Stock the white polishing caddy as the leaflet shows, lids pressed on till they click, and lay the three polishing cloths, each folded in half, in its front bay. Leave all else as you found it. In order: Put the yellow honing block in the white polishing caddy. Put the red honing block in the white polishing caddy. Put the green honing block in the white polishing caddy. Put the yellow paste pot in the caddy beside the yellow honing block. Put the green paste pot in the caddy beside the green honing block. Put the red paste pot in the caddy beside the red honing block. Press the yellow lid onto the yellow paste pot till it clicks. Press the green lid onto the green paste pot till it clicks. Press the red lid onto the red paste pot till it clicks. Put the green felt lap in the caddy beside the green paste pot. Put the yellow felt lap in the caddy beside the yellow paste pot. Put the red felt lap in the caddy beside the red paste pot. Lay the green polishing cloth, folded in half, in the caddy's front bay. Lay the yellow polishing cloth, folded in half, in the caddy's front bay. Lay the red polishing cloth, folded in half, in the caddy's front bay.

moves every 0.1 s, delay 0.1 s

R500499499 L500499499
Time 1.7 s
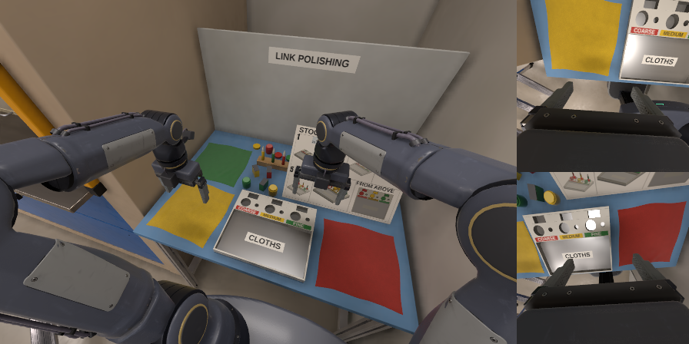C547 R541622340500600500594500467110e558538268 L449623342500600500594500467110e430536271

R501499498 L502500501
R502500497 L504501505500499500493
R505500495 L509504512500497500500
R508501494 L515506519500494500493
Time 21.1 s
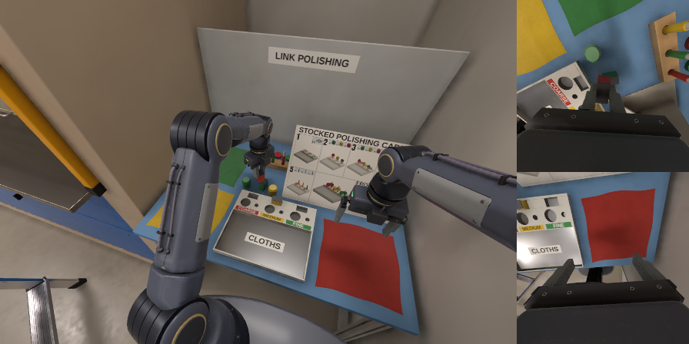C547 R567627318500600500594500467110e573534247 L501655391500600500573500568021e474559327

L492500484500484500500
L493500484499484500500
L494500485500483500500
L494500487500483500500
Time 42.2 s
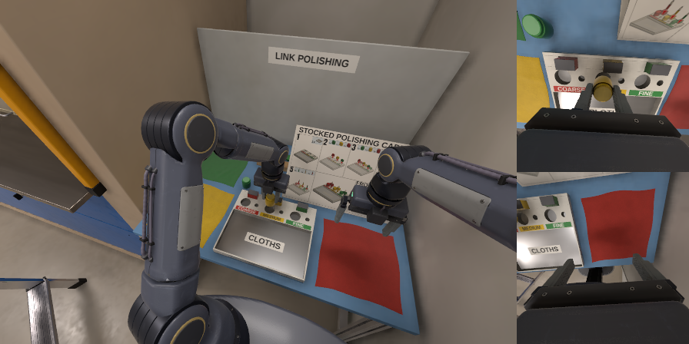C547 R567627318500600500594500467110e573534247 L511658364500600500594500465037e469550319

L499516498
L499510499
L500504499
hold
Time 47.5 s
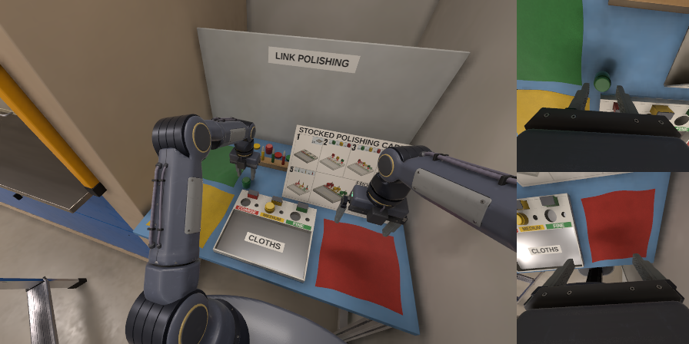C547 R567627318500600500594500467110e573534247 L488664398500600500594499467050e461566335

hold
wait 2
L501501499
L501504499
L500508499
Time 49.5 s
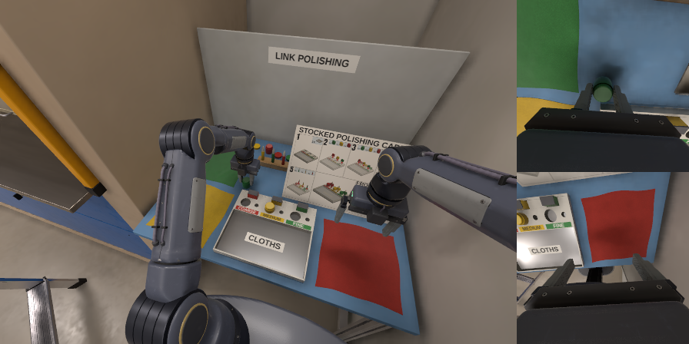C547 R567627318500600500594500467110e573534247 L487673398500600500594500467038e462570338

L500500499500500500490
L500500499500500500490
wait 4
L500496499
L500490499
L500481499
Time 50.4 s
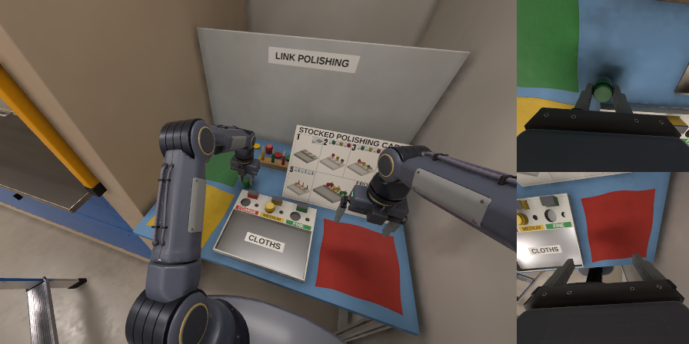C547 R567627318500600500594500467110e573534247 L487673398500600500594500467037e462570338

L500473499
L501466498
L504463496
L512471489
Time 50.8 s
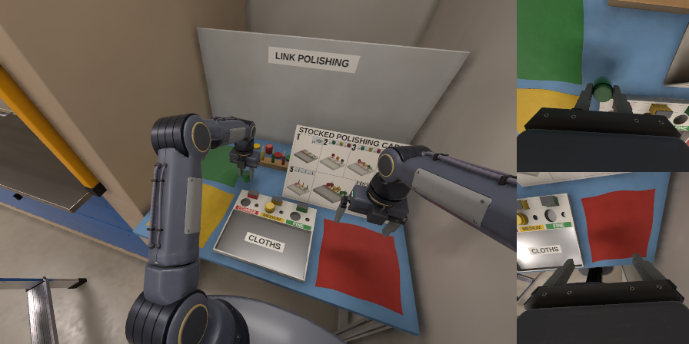C547 R567627318500600500594500467110e573534247 L488661397500600500594500467037e461565334

L520481481
L525491476
L528496473
L529499473
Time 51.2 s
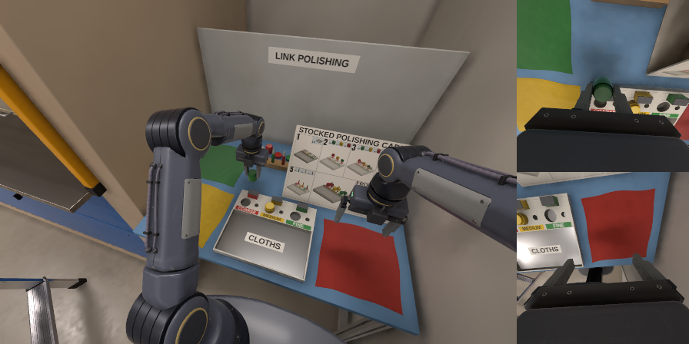C547 R567627318500600500594500467110e573534247 L496654390500600500594500467037e463559329

L529499472
L529499473
L529499473
L528499473
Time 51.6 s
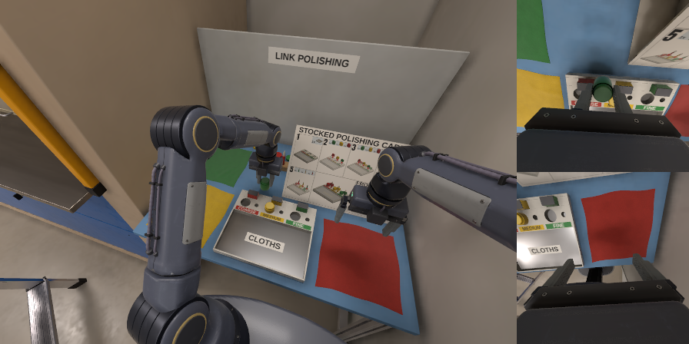C547 R567627318500600500594500467110e573534247 L507654380500600500594500467037e468555325

L528499473
L529499473
L529500473
L528500473
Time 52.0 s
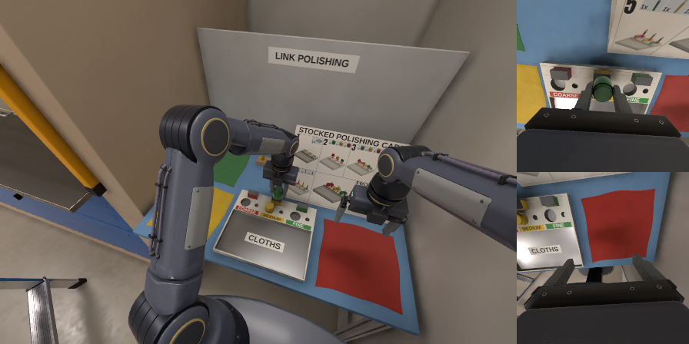C547 R567627318500600500594500467110e573534247 L520654368500600500594500467037e474553321

L527500473
L527503474
L525509477
L516517485
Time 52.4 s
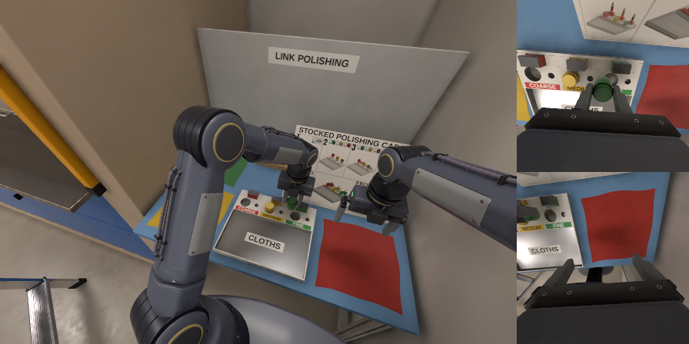C547 R567627318500600500594500467110e573534247 L530655358500600500594500467037e480552317

L507523493
L501520497
L499512499501501500500
L499505499
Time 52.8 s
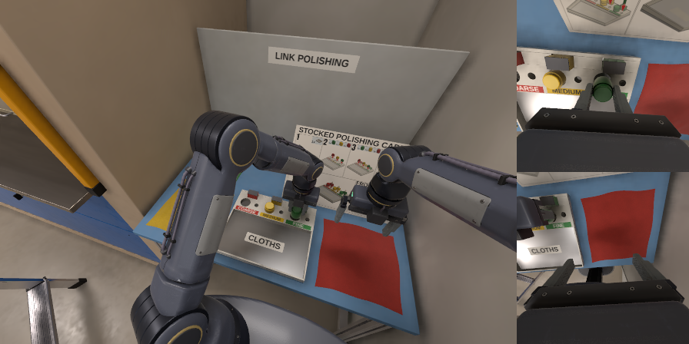C547 R567627318500600500594500467110e573534247 L535663354500600500594500467037e486555318

hold
hold
hold
L499499500500499500500
L499501501
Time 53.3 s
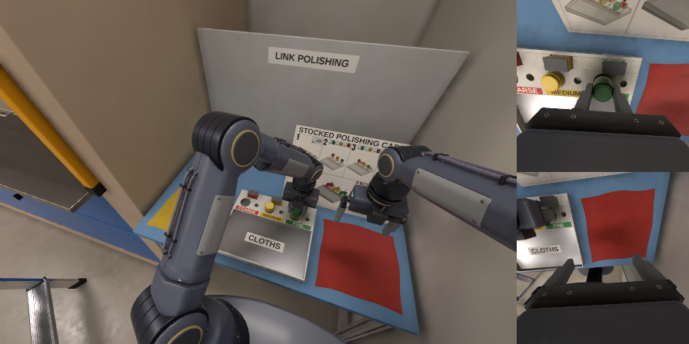C547 R567627318500600500594500467110e573534247 L535665354500600500594500466037e486555319

L499502501
L499504500
L499504499
L499505499
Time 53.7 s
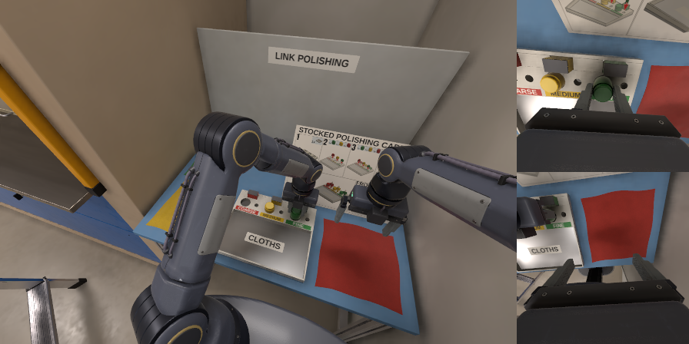C547 R567627318500600500594500467110e573534247 L535666355500600500594500467037e487556319

L499505499
L499505499
L499504499
L500504500
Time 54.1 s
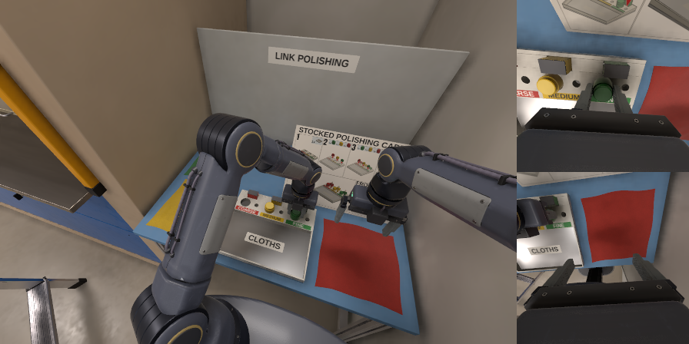C547 R567627318500600500594500467110e573534247 L534669354500600500594500467037e488557320

L500505500
L499505500
L499503499
L499501499
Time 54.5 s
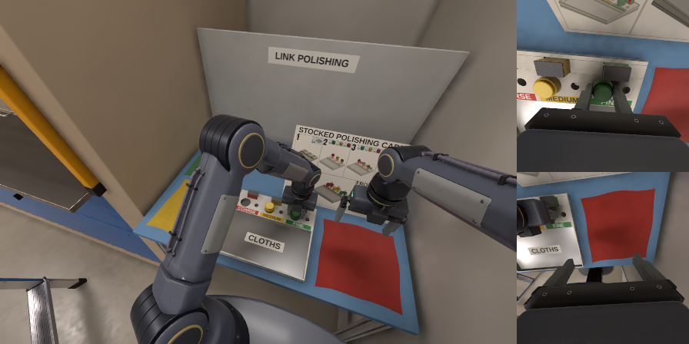C547 R567627318500600500594500467110e573534247 L535671355500600500594500467037e488558321

L499499499
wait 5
L500499499500500500513
hold
hold
hold
hold
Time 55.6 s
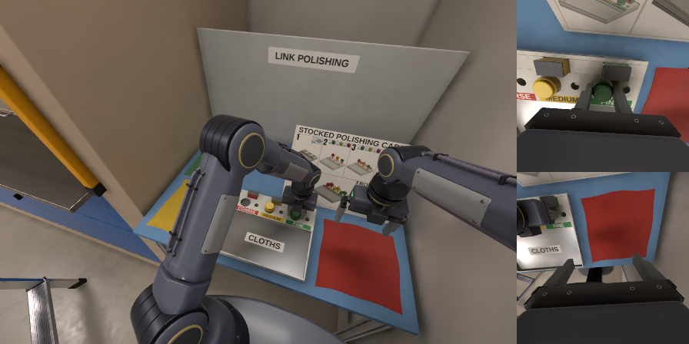C547 R567627318500600500594500467110e573534247 L535671355500600500594500467042e489558321

hold
hold
L499496499
L499491499
L500483499
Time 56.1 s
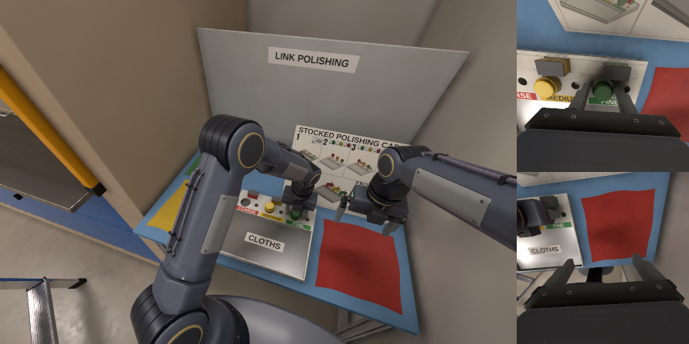C547 R567627318500600500594500467110e573534247 L534670355500600500594500467050e488558321

L499477500
L494474502
L488475504
L480482508
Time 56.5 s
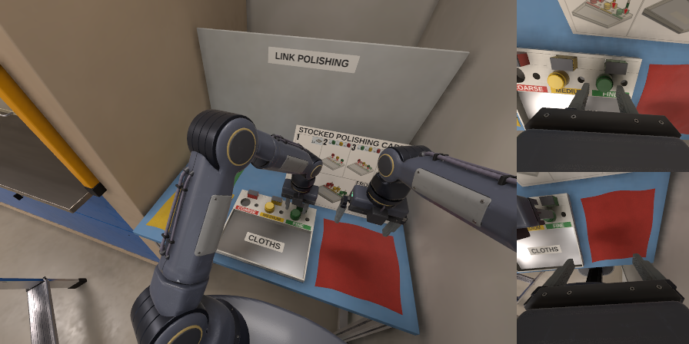C547 R567627318500600500594500467110e573534247 L533661355500600500594500467050e485554318

L474491510
L470496512
L471497512
L474497510499500500500
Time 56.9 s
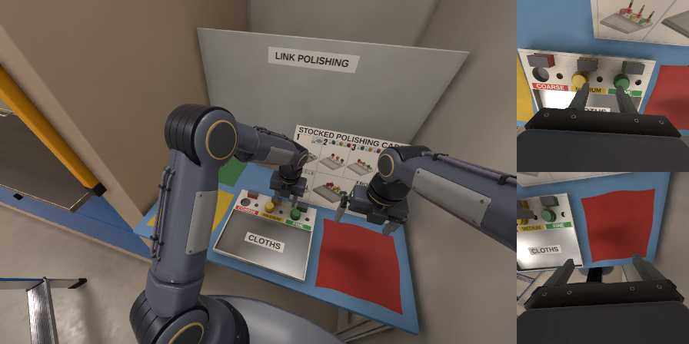C547 R567627318500600500594500467110e573534247 L524657359500600500594500467050e477551318

L478498509
L485498506
L490499503
hold
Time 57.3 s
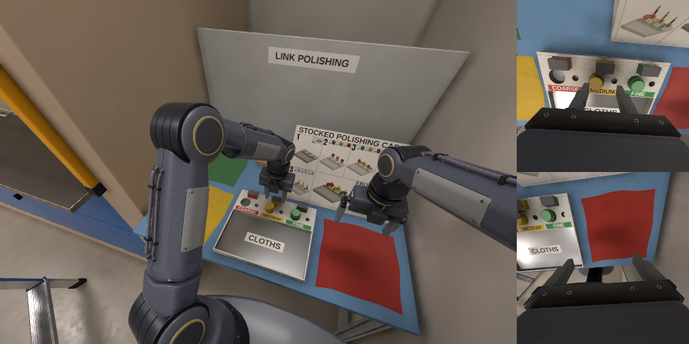C547 R567627318500600500594500467110e573534247 L515656363500600499594500467050e472550319

hold
hold
R500498499 L500498499
R500493499e500494501 L500493499e500494500
R499485499e500485501 L500484499e500486501
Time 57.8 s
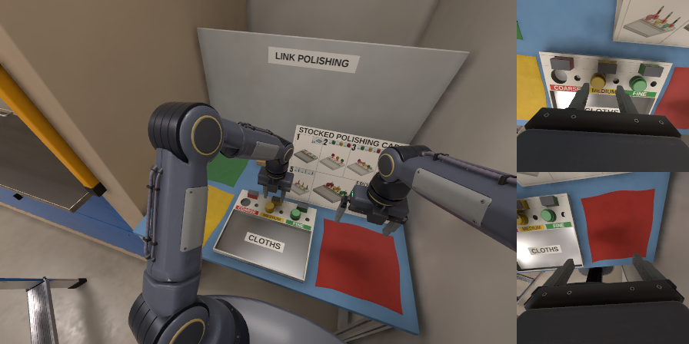C547 R567626318500600500594500467110e573534247 L514656364500600499594500467050e471550318

R499477499e500479501 L500477499e500479500
R499473499e500477500 L499473499e499477499
R500473499e500478499 L499473499e499477499
R500476499e500478501 L500476499e500478500
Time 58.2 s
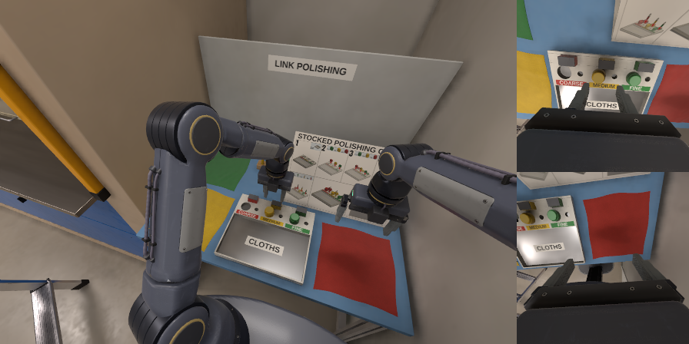C547 R567625318500600500594500467110e573535247 L514655363500600499594500467050e471551318

R500480499e499479502 L500481499e502480502
R499486499e499480504 L500486500e503482503
R499494499 Le502491503
L499498499
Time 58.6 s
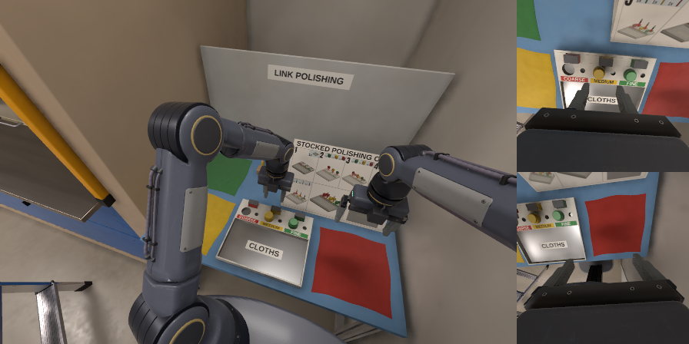C547 R567627318500600501594500467110e573535247 L514656364500600499594500467050e471551318

hold
hold
hold
B501501500
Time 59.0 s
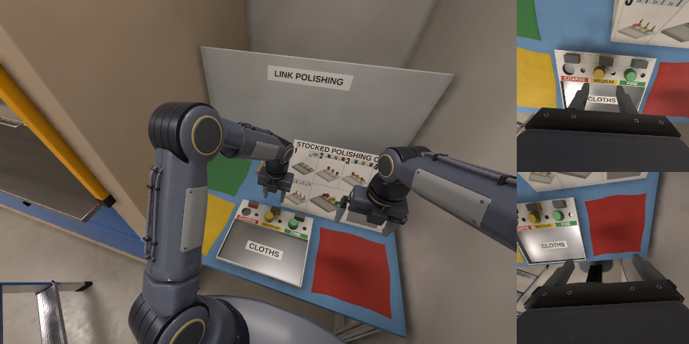C547 R567627318500600500594500467110e573534247 L514656364500600499594500467050e471550319

B507506500
B518513500
B529522500
B538529500
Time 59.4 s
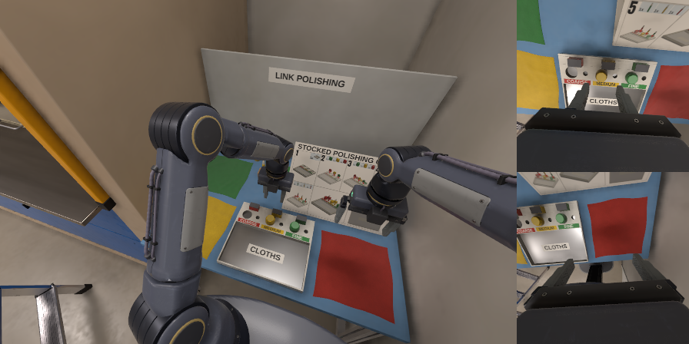C546 R567627319500600501594501467110e572534249 L514656364500600500594500467050e471550320

B545534500
B550538500
B550538500
B548537500
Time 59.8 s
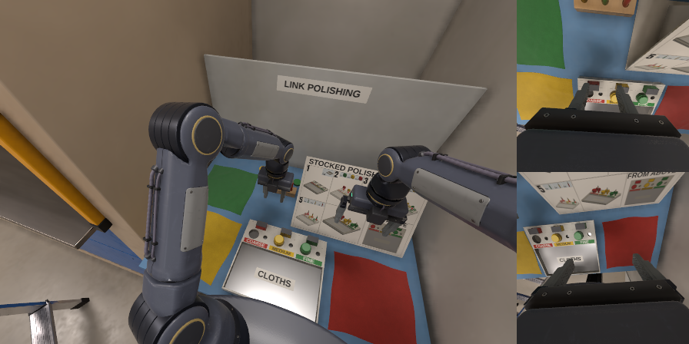C547 R567627319500600500594500467110e574534244 L514656364500600499594500467050e472550316

B544534501
B538529500
B528521500
B518514500
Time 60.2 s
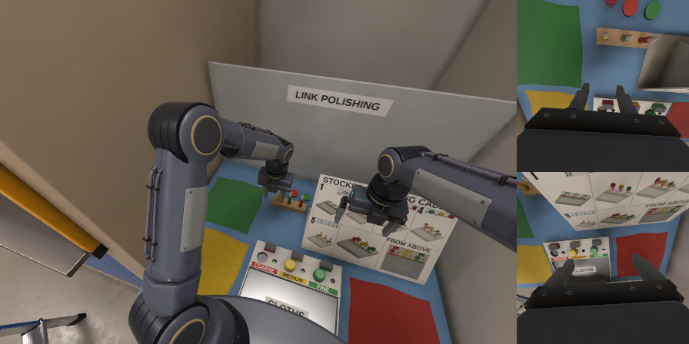C547 R567627318500600500594500467110e574534244 L514656363500600499594500467050e472550315

hold
hold
hold
hold
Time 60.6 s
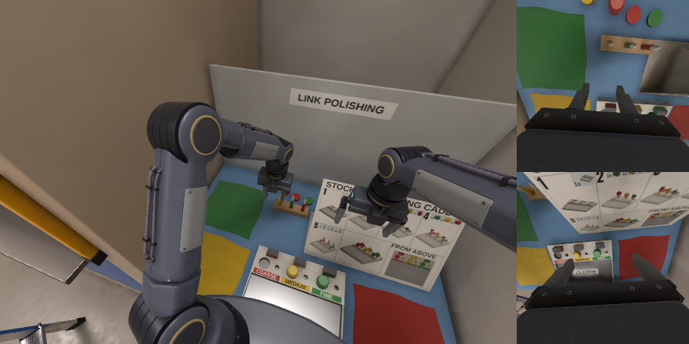C547 R567627318500600501594500467110e573534247 L514656363500600499594500467050e471550318

hold
hold
hold
R502500497 L501499502
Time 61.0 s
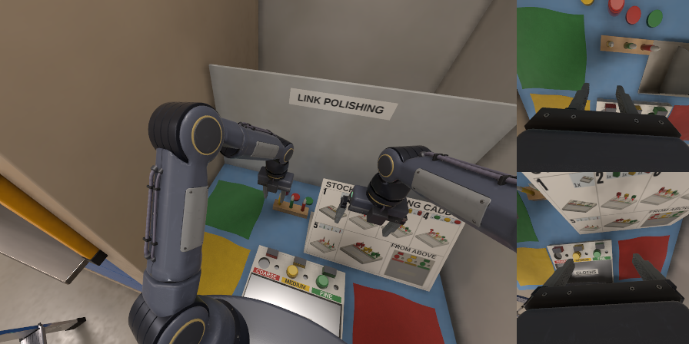C547 R567627318500600500594500467110e573534247 L514656364500600499594500467050e471550318

R505501496 L503500507
R511502495 L507502514
R516503493 L510503520
R520504490 L512503525
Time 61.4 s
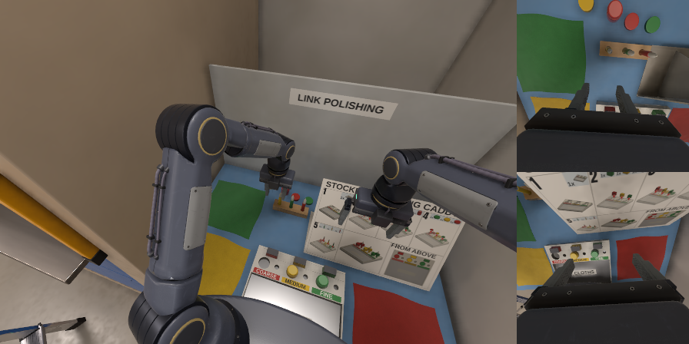C547 R571628317500600500594500467110e574534246 L516657368500600499594500467050e473552320

R523505488 L514503530
R523505488 L515503531
R523505488 L514503531
R523505488 L514503531
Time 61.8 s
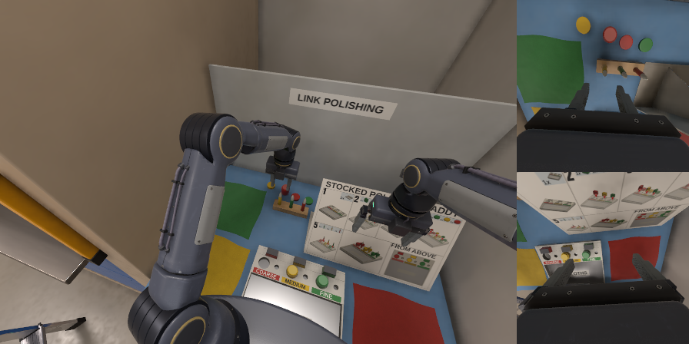C547 R580630313500600500594501467110e576535243 L522658380500600499594500467050e478560327

R524505488 L515504532501500500500
R523504489 L515505531
R523505489 L513508529
R523505488 L511516524
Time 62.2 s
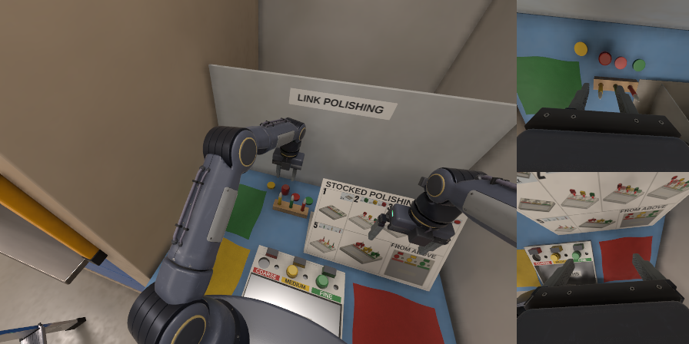C547 R589632308500600501594501467110e578535240 L528660392499600499594500467050e485572334

R523505488 L508524518
R523504488 L504530511
R523504489 L501533505
R521504490 L499531501
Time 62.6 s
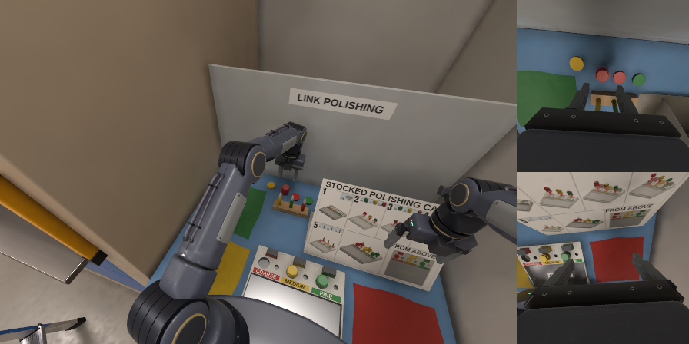C547 R600634303499600501594501467110e580535238 L532671401499600499594500467050e490586339

R518504491 L499527499
R512503493 L499519499
R507501496 L499511499
R503500497 L499505499
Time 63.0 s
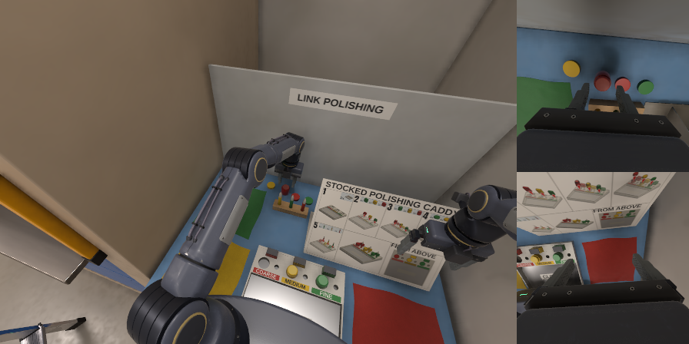C547 R607636300500600501594501467110e581536238 L532681401500600500594500467050e491592341

hold
hold
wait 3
R498499500
hold
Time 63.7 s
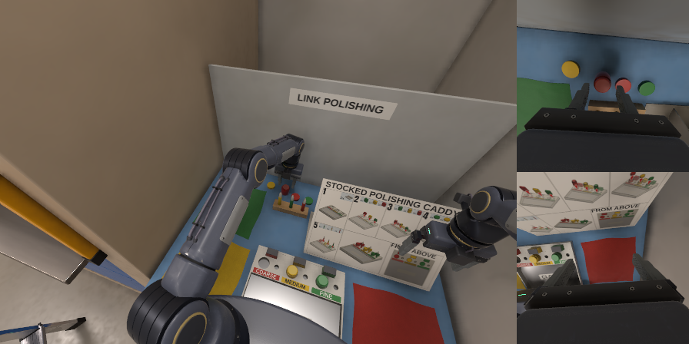C547 R607636300500600500594500467110e581536238 L532682401500600500594500467050e491593341

hold
hold
L499500499
L499502499
L499505499
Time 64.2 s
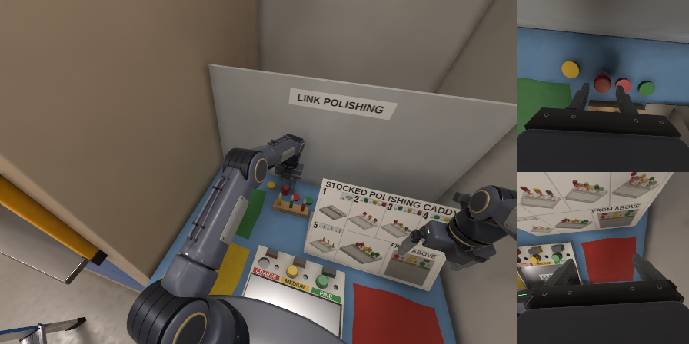C547 R607636300500600500594500467110e581536238 L532682401500600500594500467050e491593341

L499508500
L499510500501500499500
L499511499
L499510498
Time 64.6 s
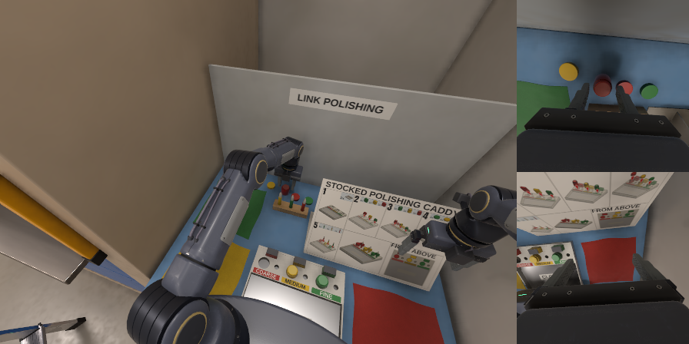C547 R607636300500600500594500467110e581536238 L532686401500600500594500467050e492595341

L499510499
L499507499
L499503500
L499501499
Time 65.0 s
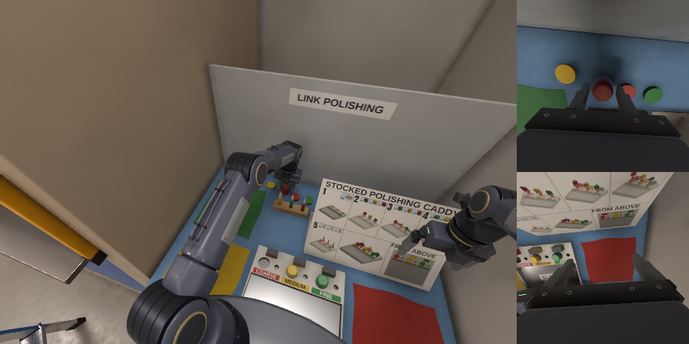C547 R607636300500600500594500467110e581536238 L532690401500600500594500467050e492597342

hold
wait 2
L500499499500500500460
L499499499500500500460
L499499499500500500460
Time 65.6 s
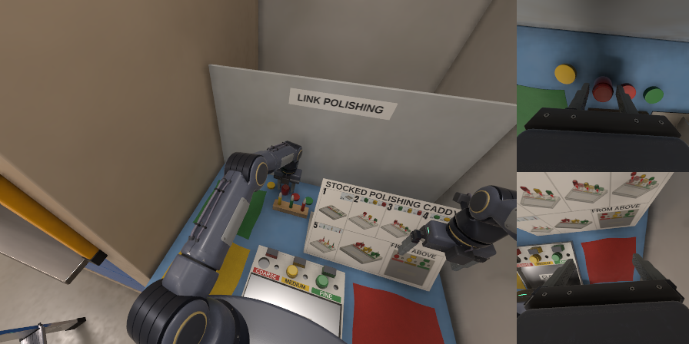C547 R607636300500600500594500467110e581536238 L532690401500600500594500467050e492598342

L499499499500500500460
L500499499500500500490
L500499499500500500490
L499499499500500500490
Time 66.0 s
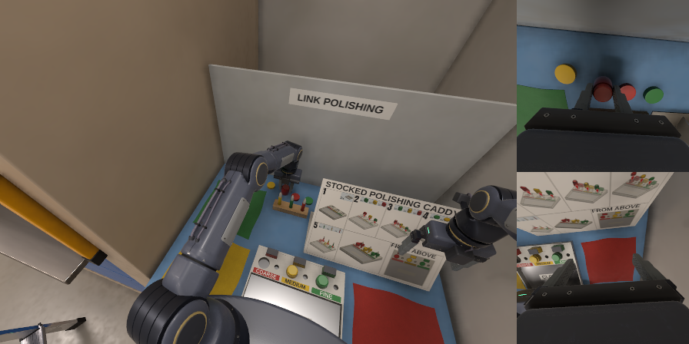C547 R607636300500600500594500467110e581536238 L532690401500600500594500467037e492598342

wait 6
L499499500
hold
hold
hold
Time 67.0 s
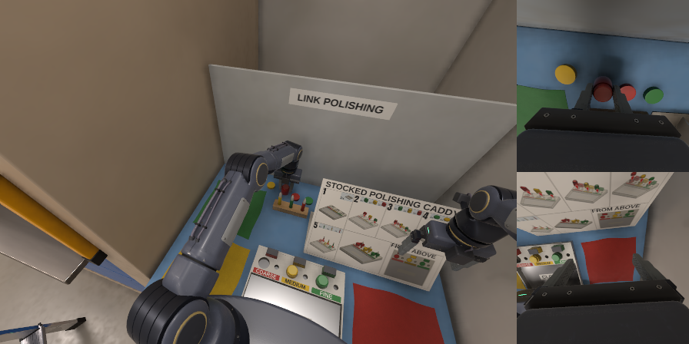C547 R607636300500600500594500467110e581536238 L532690401500600500594500467037e492598342

L499495499
L499489499
L499478499
L499469499
L499461499
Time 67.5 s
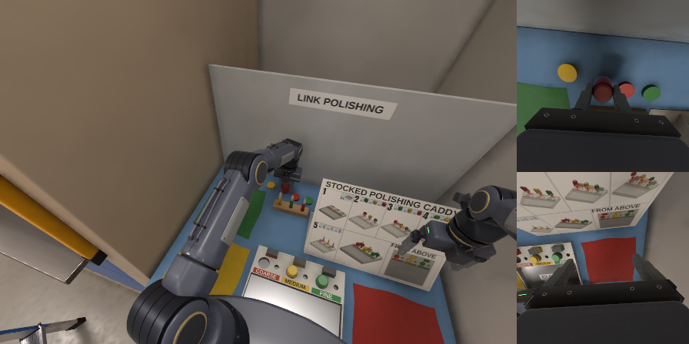C547 R607636300500600500594500467110e581536238 L531686401500600500594500467037e491595341

L499457498
L499455498
L498456496
L494462485
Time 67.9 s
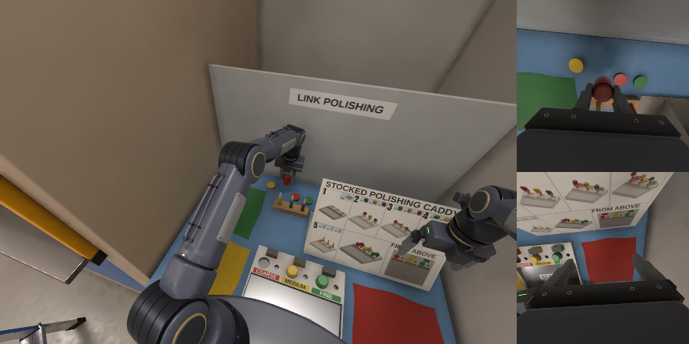C547 R607636300500600500594500467110e581536238 L532670401500600500594500467037e490585339

L490472473
L488484464
L486494459
L486499456
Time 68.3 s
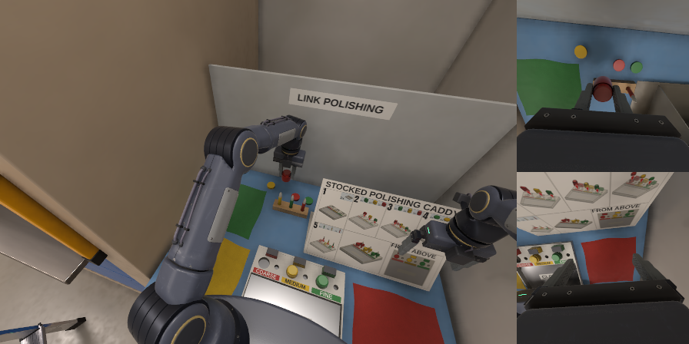C547 R607636300500600500594500467110e581536238 L528658392500600501594500467037e485570333

L485499457
L486500458
L485501457500500500500
L486503458
